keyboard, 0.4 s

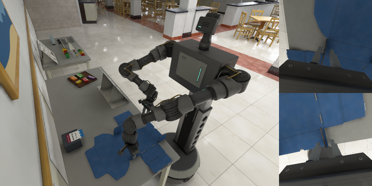R 69 916 881, -23 96 -15, -56 0 83, 33. L -23 917 517, 6 100 3, -56 1 83, 27. Base. Camera 1764, 2 62 79, 100 -3 0

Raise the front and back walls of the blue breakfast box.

R> x9 L> d1 w1 x9
